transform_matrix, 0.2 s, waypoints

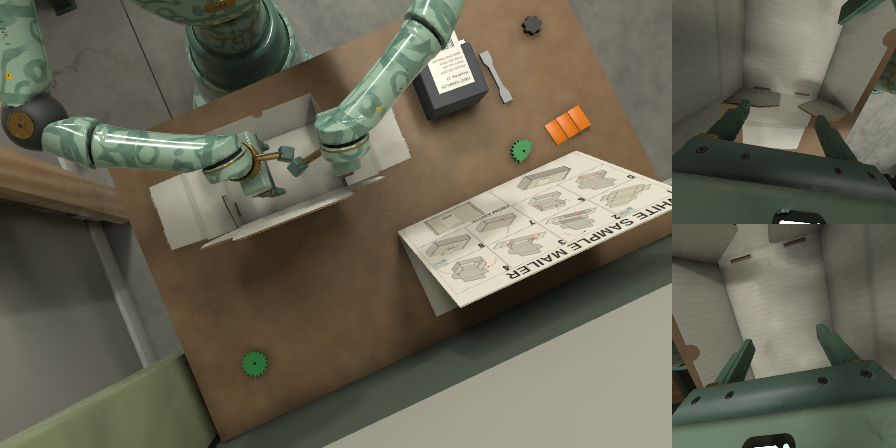R 462 -16 48, 0 28 -96, 100 2 0, 86. L 473 116 95, -16 0 -99, -99 0 16, 90. Base. Camera 695 33 1051, -8 4 -100, 34 94 1
right matrix: -0.018 1.000 0.000 0.462 0.959 0.017 0.282 -0.016 0.282 0.005 -0.959 0.048; gripper: 0.086
left matrix: 0.000 -0.986 -0.164 0.473 -1.000 0.000 -0.003 0.116 0.003 0.164 -0.986 0.095; gripper: 0.090
base: 0.000 0.000 0.000

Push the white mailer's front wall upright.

right matrix: -0.030 1.000 -0.006 0.445 0.949 0.030 0.314 -0.017 0.314 0.003 -0.949 0.073; gripper: 0.046
left matrix: 0.000 -0.983 -0.183 0.471 -1.000 0.000 -0.003 0.116 0.003 0.183 -0.983 0.090
